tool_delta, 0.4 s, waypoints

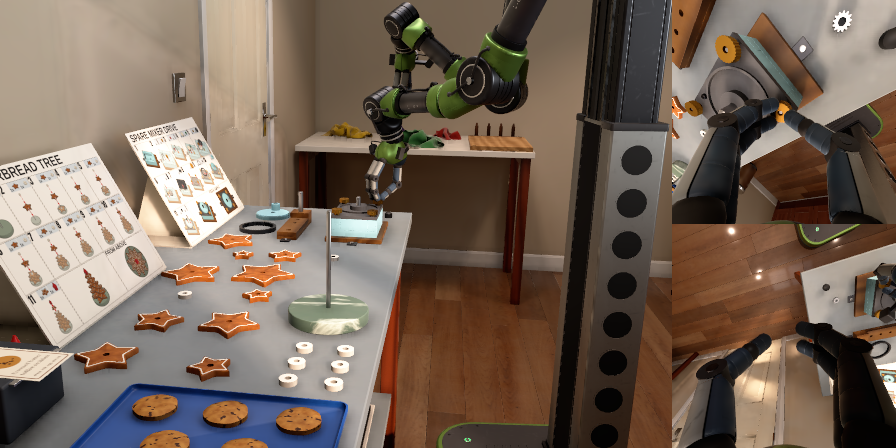R 194 139 1975, -3 100 4, -34 3 -94, 27, tips 0 -23 145, 12 21 146, -12 21 146. L 118 363 1726, -25 95 -16, 80 30 52, 6, tips 0 9 142, 12 -14 148, -12 -15 148. Base. Camera 1302, 0 25 97, 100 -1 0

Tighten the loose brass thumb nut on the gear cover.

R500500500500500500501t500500500i500500500m500500500 L496498501500518557494t500479489i500523488m500524488 B500500500
